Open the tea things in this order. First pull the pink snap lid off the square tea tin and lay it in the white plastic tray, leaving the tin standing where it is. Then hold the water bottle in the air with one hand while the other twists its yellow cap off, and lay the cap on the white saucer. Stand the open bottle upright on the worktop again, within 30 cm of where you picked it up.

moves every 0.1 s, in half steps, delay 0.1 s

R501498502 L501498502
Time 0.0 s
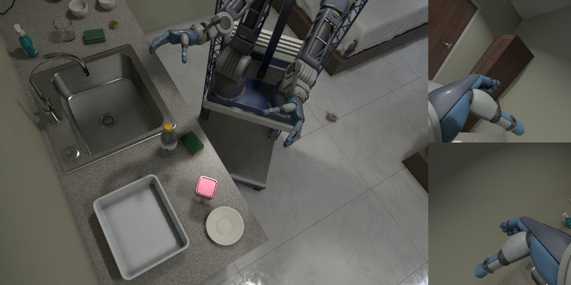C563 R483683413469505405406488530081t513490603i518589604m503590605r489590602e571680514 L558679353417499445445502583080t513510603i518411604m503411605r489410602e619667471

Rt500499500i500502500
Rt500493497i500508496m500505498r500502499
Rt500486492i500515491m500512493r500508496
Rt499483488i500520486m500517488r500512493
Rt499485489i500517488m500516488r500518487
Rt500491492i500510491r500513490
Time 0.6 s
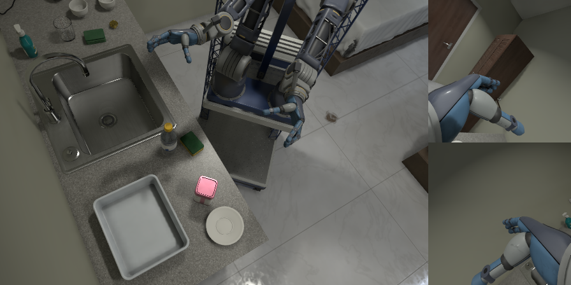C563 R483683413469505405406488530081t512475595i518605596m503603597r489599597e571680514 L558679353417499445445501583080t513510603i518411604m503411605r489410602e619667471

Ri500503496r500509492
Rt501499498
hold
R501494502 L501494502
R501482502e498482501 L501482502e500482500
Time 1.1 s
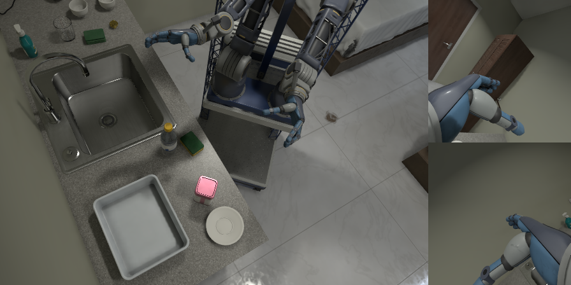C563 R483682413469505405406488530081t513469589i518610590m503610591r489611587e571680513 L558678353417499445445501583080t513510603i518411604m503411605r489410602e619667471

R499466503e498464501 L499464503e500464500
R499452503e502456499 L499452503e500456500
R501448502e507458496 L501448502e499460503
R501450502e505460497 L501452502e499460503
R501458502e500460500 L501458502e500460500
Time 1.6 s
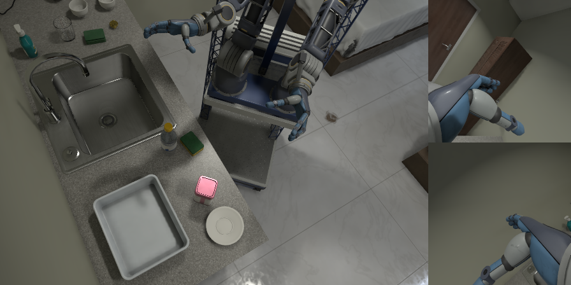C563 R483672413469505405406488530081t513469589i518610590m503610591r489611587e571672513 L558668353417499445445501583080t513510603i518411604m503411605r489410602e619658472

R501462502e498460501 L499460503e500460500
R501464502e497460502 L501462502e500460500
R501472502e492460505 L502470503e501458497
R501486502e492476505 Le502474496
hold
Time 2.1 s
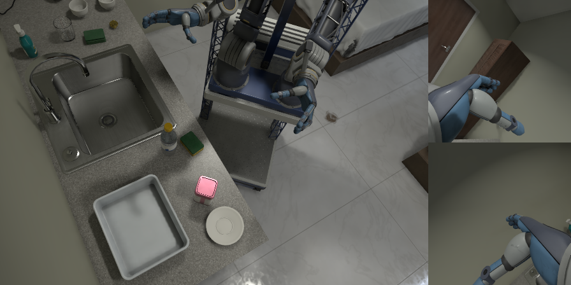C563 R483663412469505405406488530081t513469589i518610590m503610591r489611587e571661513 L558658353417499445445502583080t513510603i518411604m503411605r489410602e619648472

hold
hold
hold
R497504492501496502500t500503503i500494505m500495504r500494505 L498508494500498496500
R491514478503490501500t500504505i500490508r500490508 L495522482499496491500
R480530453507482500500t500504504i500495504m500495504r500493506 L490544466501492483500
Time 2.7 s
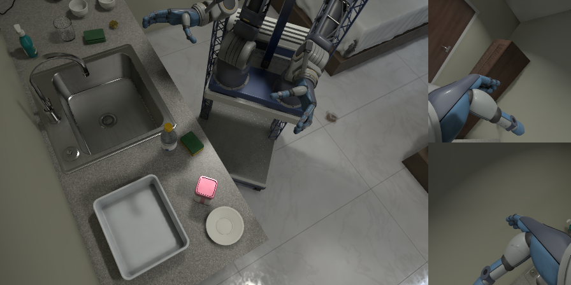C563 R483663412470505405405487529081t513469589i518609591m503610592r489610588e569660514 L558660353417500444444502583080t513510603i518411604m503411605r489410602e618646471

R473542434510476501500t500503503i500495504m500495504r500496503 L487564454501488476500
R469552420513470501500m500495504r500498502 L485576443501486471500
R469556418514470503500t500502501 L485580439501486471500
R483560421515476502500t500503502 L484582437501486471500
R502564428518484498500t500503502i500499500 L485584439501486471500
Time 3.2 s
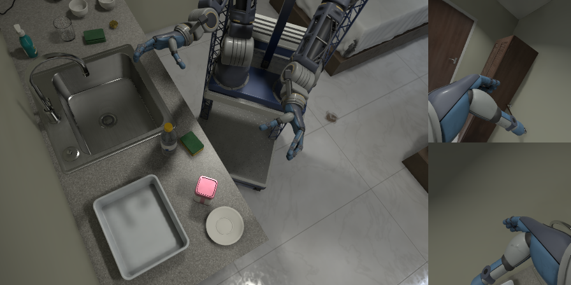C563 R476677391494515401401484503081t513475595i518600598m503601599r489601595e536652505 L555680337426520435437516576080t513510603i518411604m503411605r489410602e608644449

R524568440518496495500t500508504i500494502m500496501 L488586451500494474500
R542572450522506493500t500501501i500500499m501500500 L492590465502504480500
R554576454525510494500t499500500i500502499m500501499 L500596481504516491500
R557578455525512494500t500498499i500503499m500502499 L504602495503526498500
R557580455524514492500 L505606504506534501500
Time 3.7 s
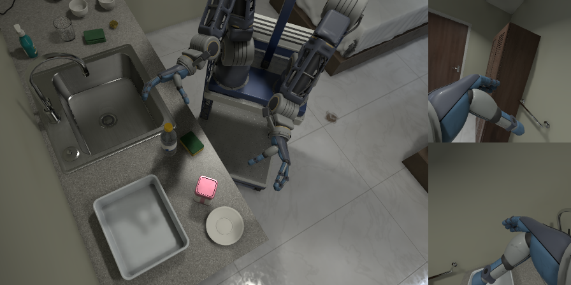C563 R484696377496533406401487500081t513479597i518599598m504600599r489601596e539646487 L553703326431534436442525577080t513510603i518411604m503411605r489410602e604646430

R557580455524514492500 L504608507507536503500
R559578455525514494500 L505608508507536503500
R558578454525514494500 L504608510505538504500
R557578455524514492500 L504606510505538504500
R557578455524514492500 L503606508506538501500
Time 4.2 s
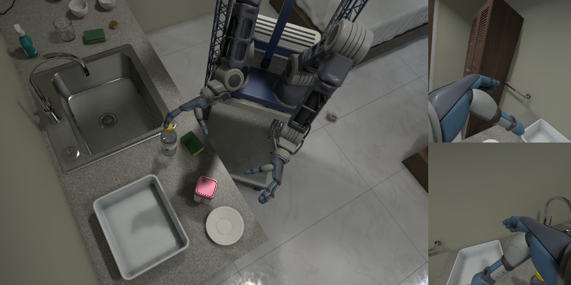C563 R499718365486554417401492511081t513478597i518600598m503601598r489601596e544644461 L553732328413534464469520593080t513510603i518411604m503411605r489410602e607655405

R557578455523514495500 L503606508506538501500
R556578453523514495500e535530395 L504608507505536504500
R556578453524514492500e540536399 L504608507504536502500
R555580456524512492500 L503608508506536501500
R544586465518510495500 L498606508506536501500
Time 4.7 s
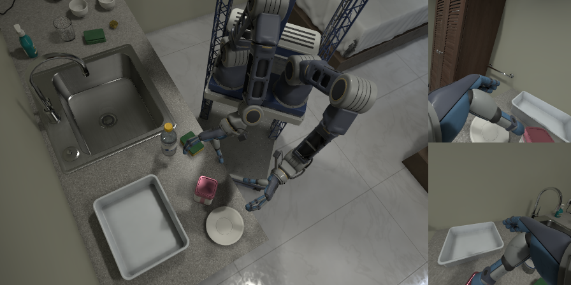C563 R515741352480571433403493522081t513478597i518600598m503601598r489601596e552650434 L553762331406533496501515599080t513510603i518411604m503411605r489410602e616677379

R532590475514508496500 L492602510504532502500
R516592488 L477588512504524502500
R505588497502502499500 L465572515503516501500
R501568502 L466548514502508499500
R501542502 L474524512
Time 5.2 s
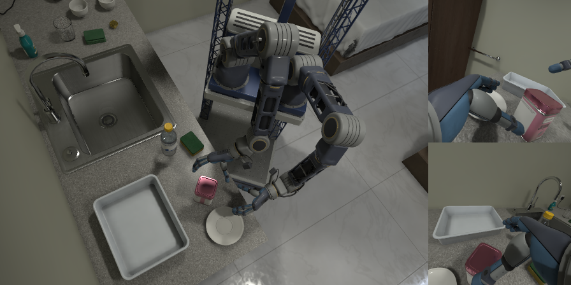C563 R522767347478579443404493528081t513478597i518600598m503601598r489601596e561666410 L548789334407530523527511596080t513510603i518411604m503411605r489410602e617704364

R499518503 L485508507
hold
R499498503
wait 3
R500496504 L499496503
hold
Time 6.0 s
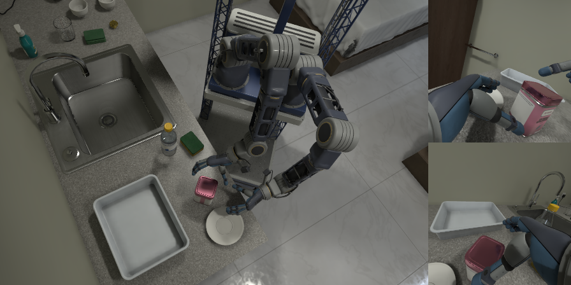C563 R522771347478579443404493528081t513478597i518600598m503601598r489601596e561667408 L545791335408531523527511596080t513510603i518411604m503411605r489410602e615705363

hold
hold
R497506499t500503502i500499501r500499500 L492500505
R493514497t500511505i500494503m500497501 L480504510
R488522496t500504502i500498501m500499500 L463508516
R488526496t500498499i500501500m500499501 L453510520498502501500
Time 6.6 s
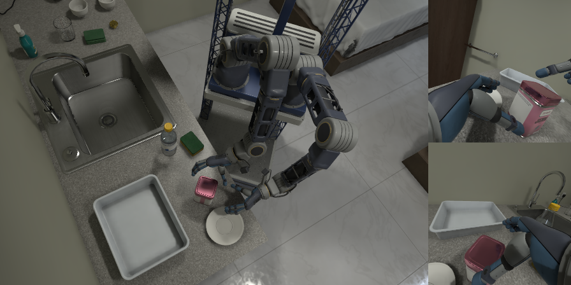C563 R521773346478579443404493528081t513484600i518597599m503600599r489600596e561669406 L542792336408531523527511596080t513510603i518411604m503411605r489410602e613706363

R491524496500502500500 L460510518
R493520497 L468508513
R495522496 L471510511
R498526494 L470512512
R500524496 L468514513
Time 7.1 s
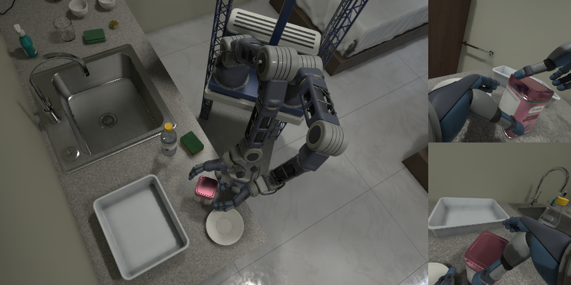C563 R519780345477579443404493528081t513480598i518599599m503599599r489600596e561674402 L533795339408530523528511595080t513510603i518411604m503411605r489410602e608710362

R499516498 L468514513
R499508498 L474510512
R500502500 L484506508
L493502504
L497498502
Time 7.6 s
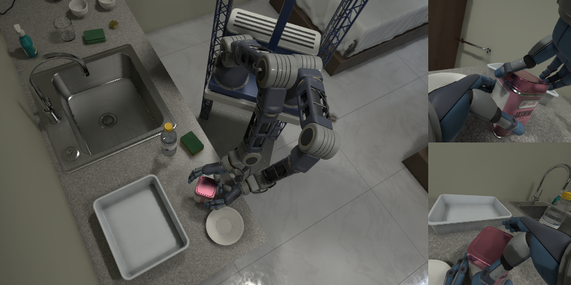C563 R519784343477579443404493528081t513480598i518599599m503599599r489600596e562677399 L526798342408530523528511595080t513510603i518411604m503411605r489410602e603714361

hold
hold
Rt500503502i500492504m500495503r500496503 Lt500496501i500505501m500505500r500505500
Rt500505502
Rt500504502i500493504m500495503r500496503 Li500506501m500505500r500505500
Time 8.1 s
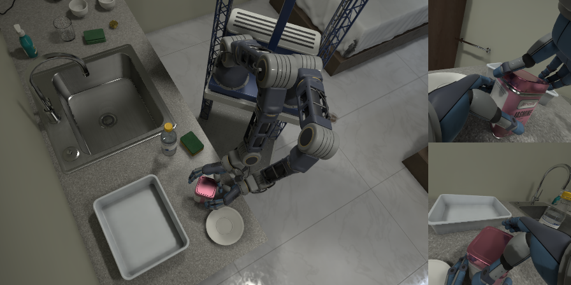C563 R519784343477579443404493528081t513481599i518596601m503597601r490598597e562677399 L525798341408530523528511595080t513508604i518414605m503413605r490413602e603714361

Ri500495503m500496503r500495503 Lt500494500i500505500m500505500r500505500
Rt500501501i500495503m500496503r500495503 Lt500494500i500505500m500505500r500505500
Rt500501501i500494502m500495502r500495503 Lt500495500i500504500m500505500r500505500
Rt500503502m500494501r500495502 Lt500501500i500499500m500505500r500505500
Rt500505503i500495501m500494501r500494501 Lm500505500r500505500
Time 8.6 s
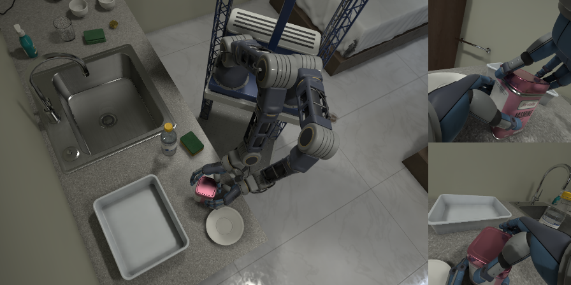C563 R519784343477579443404493528081t513484601i518586605m504589605r490591602e562677399 L525798341408530523528511595071t513504604i518419605m503421605r490421602e603714361

Rt500503501i500494500m500494500r500494500 Lt500489501i500506501m500502500r500505500
Rt500500499m500495500r500495500 Lt501466499i500519501m500507500
Rt500499499i500501500m500496500r500495500 Lt503448490i499529498m500513499
Rm500495500r500495500 Lt504445485i499533497m500517498r500508500
Rt500517506i500492501m500497500r500493500 Li499534496m500518497r500509500
Rt500538507i500479501m500491500r500496501
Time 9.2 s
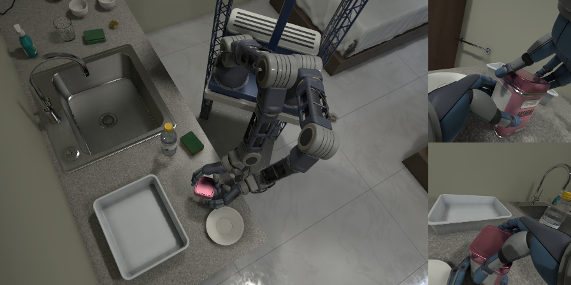C563 R519784343477579443404493528081t513484600i518584605m504583605r490583602e562677399 L526798342408530524528511595065t513499605i517420606m503422605r490425602e603714361

Rt501557500i499468498m500485499r500492501 Lt504447484
Rt501559496i499466497m500481499r501490501
R499500503500500500500t500557494i499465496
R499496503i499464496m500480498 L501500502
R499492503t499555494
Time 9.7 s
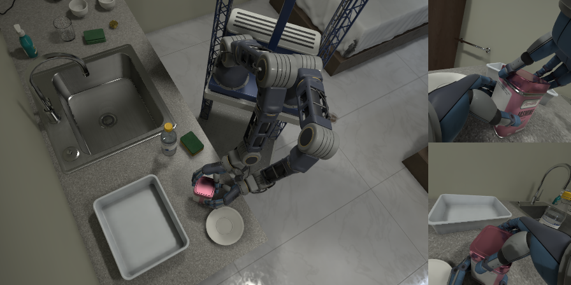C563 R519784343478579443404494528076t515494605i517582605m503583605r489582602e562677399 L525798342408530524528512595064t513499605i517421606m503423605r489426602e603714361

R499484503 L501500502
R499476503 L501502502
R499468503
R502466503 Lt501447484r501508499
R501464502t500554495i500463497 L501502502
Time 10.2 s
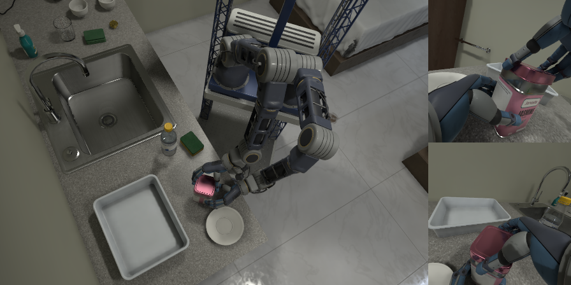C563 R519778343478579443404494528076t513493604i517582605m503582605r489582602e561673402 L526798342408530523528512595064t515499605i517421606m503423605r489426602e603714361

R499462503
R499468503
R501478502 Lt500446484m501517498r500507500
R501488502
hold
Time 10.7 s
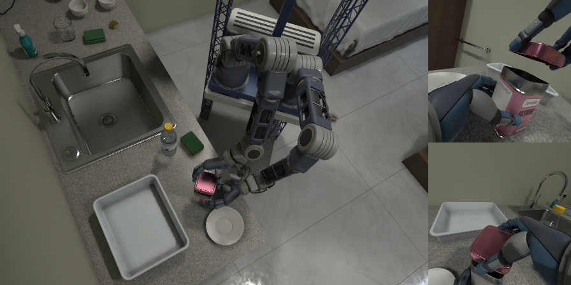C563 R519771343478579443404493528076t513493604i518582605m503582605r489582602e559669406 L526799342408530523528512595064t515499605i517421606m504423605r489426602e603714361

hold
L501498502500500500500t499447484r501508500
Rt499553495
hold
hold
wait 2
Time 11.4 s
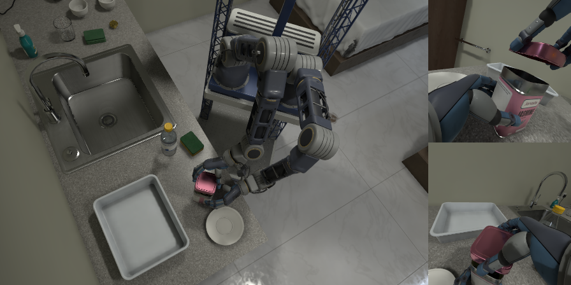C563 R519771343478579443404493528076t511493604i518581605m503582605r489582602e559669407 L526798342408530523528511595064t514499605i517421606m504423605r490426602e603714361

Rt501552496m500481499r502489501
hold
Lt499448486i500532497m500516498
R497492499t502547498i499467497m500483499r501491501 Lt498474498i500516500m500508499r500504500
R493484497500498500500t501543500i499469498m500484499 Lt500501500i499500500m501500500r500499500
R479482485501492502500t501540501i499471499m500485500r501492501 Lt500502500i499498500m500498500r500497500
R461484468503484505500t501538502i499472499 Lt500503500i500496500m500496500r500495500
R441494452506476506500t501536502i499473499m500486500r501493500 Lt499507499i500492499m500487500r500487500
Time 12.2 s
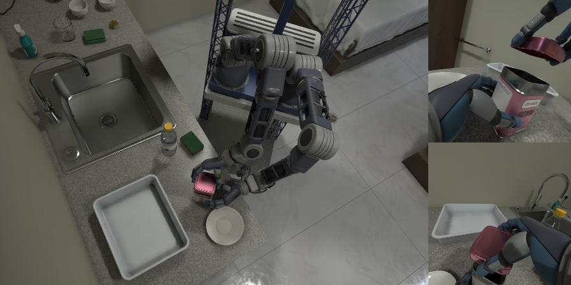C563 R517769342479579443404493526077t511492604i518581605m503582605r489581603e558668407 L526798341408530523528511595069t514502605i517420605m504422605r490425602e603714361

R428504442506470506500t501536502i499474499m500487499 Lt499508499i501492499r500489500
R419510435506466506500t501535503i499475500m500488500r501494500 L503496501m500493500r500491500
R418514434506466506500 L511494498r500496500
R416512435505468504500t501534503m500489500r501493500 L525490494502500499500
R415510436503468501500t501533503i499476499 L543482489
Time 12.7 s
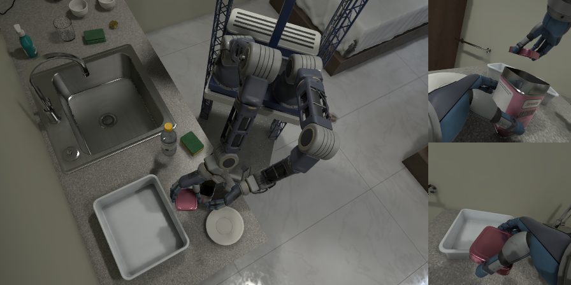C563 R499771325490582443401487498077t512491603i517580606m503581606r489581603e547673400 L527798341408530523528512595080t513510603i518412605m504410605r489411603e604714361

R415508436501468497500 L555474486
R413508437498470494500 L560470483
R413508441499472491500 L551460494496502500500
R415510445499472491500 L531446511490502499500
R431526454497478492500 L508432531486502500500
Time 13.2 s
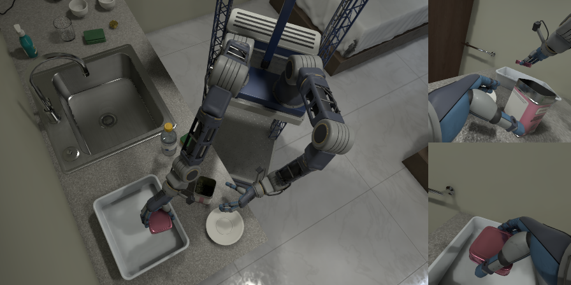C563 R474774305511583445406491468077t513490603i517580606m503581606r489580602e518687395 L541790338408531523529513595080t513510603i518412605m504410605r489410603e614703364

R449550468498486494500 L489420547484504501500
R474574481498490497500 L479414556481504500500
R491590494 L474414559480504498500e476424541
R500590500 L463430561485506498500e466434540
R503578501 L453452565491508494500
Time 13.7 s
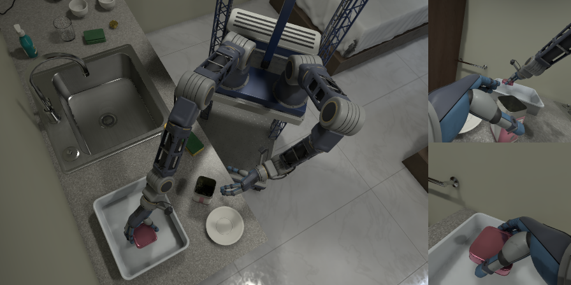C563 R465793299519582446409494458077t513490603i517580606m503581606r489580602e502706393 L536769351409536521532527591080t513510603i518412605m504410605r489410603e610684374

R501558502 L441480568498508489500
R501538502 L429502568505508485500
R501520502 L423516570508508483500
R501508502 L422520571508510483500
R501502502 L424520567508510483500
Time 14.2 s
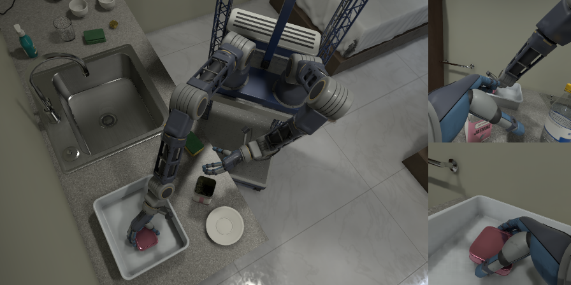C563 R465805299519582446409494459077t513490603i517580606m503581606r489580602e500714392 L518768369416546528541521589080t513510603i518412605m504410605r489410603e595678380

L430520561507508484500
L444518550506506487500
L462514533
L482508516
L494502506500500500500
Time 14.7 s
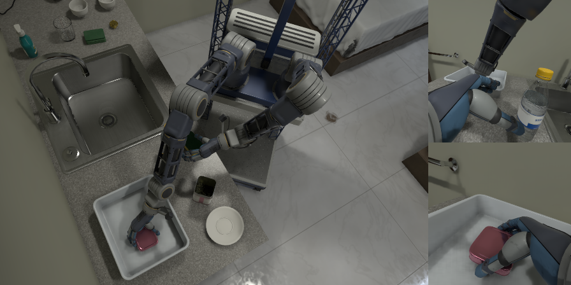C563 R465805299519582446409494459077t513490603i517580606m503581606r489580602e500714392 L503773381423553536548512587080t513510603i518412605m504410605r489410603e583679382

hold
hold
Rt500523504i500483501m500492500r501495501 L493502507t500498501i500501501m500502500r500502500
Rt500506502i500495501m500498500r500499500 L481508514
Rt500499499i500501500m500501500r500501500 L466516524m500502500
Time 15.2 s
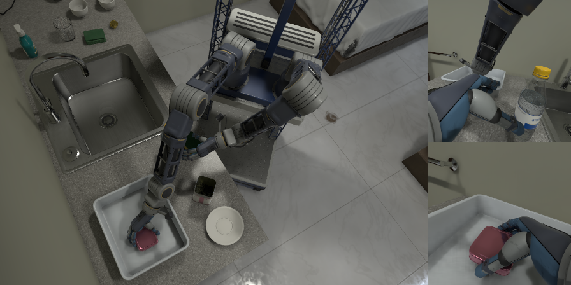C563 R465805299519582446409494459079t513489603i518580606m503581606r489580603e500714392 L500774383423553536548511587080t513509604i518413605m504412605r490412603e581681382

Rt500498498i500504500m500504500r500504500 L453522530
Rt500496497i500506499m500507500r500507500 L449524532
R501496502t504488493i500516494m500516495r500517495 L451522531e449524513
R502486503t500492496i500513494m500513495r500514495 L459518528
R500470504t499498499 L464514525
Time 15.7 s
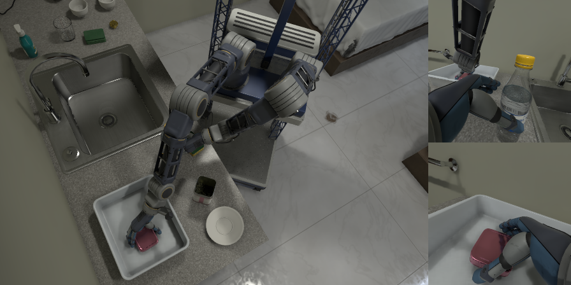C563 R465805299519582446409494459081t515481599i518591603m503592604r489593601e500714392 L488780389423553536548511587080t513508604i518413605m504413605r490412603e571686384

R501448502 L474508519
R501432502 L484504512
R501440502 L493502507
R501460502
R501480502
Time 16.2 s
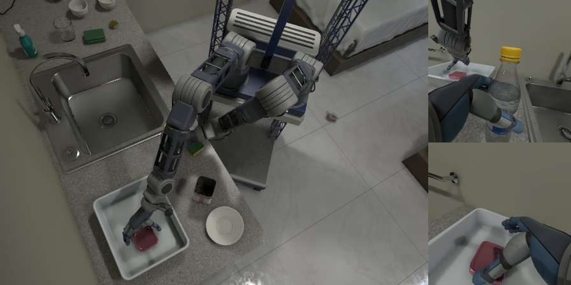C563 R465791299519582446409494459081t513482599i518597600m503597601r489598598e503703394 L483782393423553536548511587080t513508604i518413605m504413605r490412603e564690385

hold
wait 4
R503498501 L503498501
hold
hold
hold
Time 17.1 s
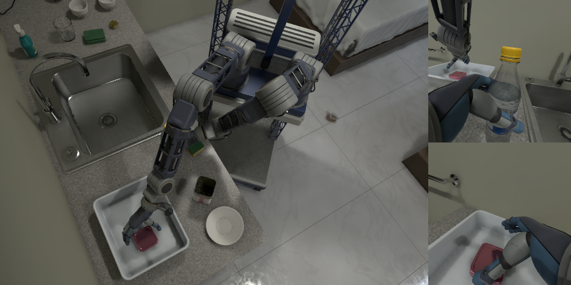C563 R465790299519582446409494459081t513482599i518597600m503597601r489598598e504703394 L483782392423553536548511587080t513508604i518413605m504413605r490412603e565690385

R502492503t500509505i500489506m500488504r500487504 Lt499493501i500506501m500505500r500504500
R503484505502500499500t500511505
R502464515503502498500i500488504m500489503 Li500506500m500505500
R502444529506502498500t500512502i500488501m500491501r500489501 Lt500497500i500503500m500505500r500504500
R503428550510502496500i500487500m500487500r500487501 Lt500497500i500503500m500505500
R506420565513504494500t500505500i500494500m500488500r500494500 Li500504500m500505500r500504500
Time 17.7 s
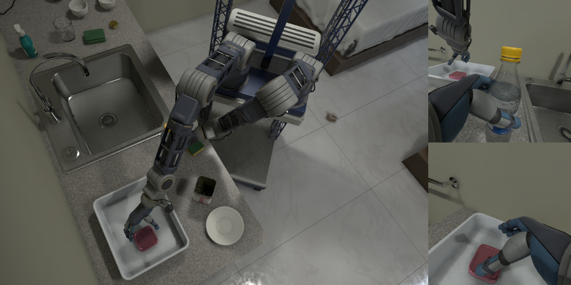C563 R466784302520583448409496459077t512493604i518582605m503584605r489584602e506696396 L483782392423553536548511587069t512501605i518420606m504419605r490417603e565690385

R505416572514504496500t500504500i500494500m500495500r500495500 Lt500497500m500505500r500504500
R505416575516504495500t500505500i500497500m500497500r500497500 Li500498500m500505500r500504500
R506416577516504495500t500505500 Lt500498500m500505500r500504500
R508416576516504495500t500505500 Lt500498500m499500500r500504500
R508418576516504495500t500506500i500496500m500498500 Lt500498500r500504500
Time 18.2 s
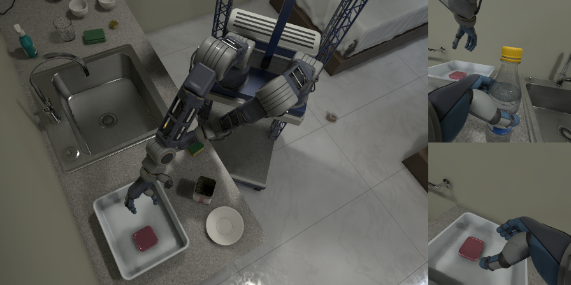C563 R466762321522588458407505463058t512503604i518573605m503573605r489574602e518674406 L483782392423553536548511587062t513498605i518420606m504425605r490423603e565690385

R505418575517504494500t500501500i500499500m500500501 Li500499500m500499500r500504500
R505418575517504494500t500501500i500501500 Lt500498500r500504500
R508420576516506495500t500499500i500502500m500501500 Lt500502500r500499500
R519430578515510498500 Lt500492500i500505501m500503500r500501500
R531444580517514501500 Lt501482499i499511501m500506499r500502500
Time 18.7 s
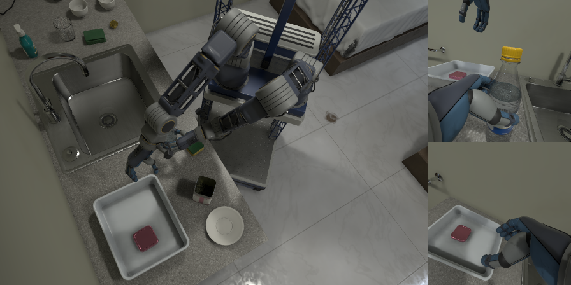C563 R467741341524592470406515468054t512506604i518572605m503573606r489573602e531660419 L483782392423553536548511587062t513497605i518419606m503424605r490427603e565690385

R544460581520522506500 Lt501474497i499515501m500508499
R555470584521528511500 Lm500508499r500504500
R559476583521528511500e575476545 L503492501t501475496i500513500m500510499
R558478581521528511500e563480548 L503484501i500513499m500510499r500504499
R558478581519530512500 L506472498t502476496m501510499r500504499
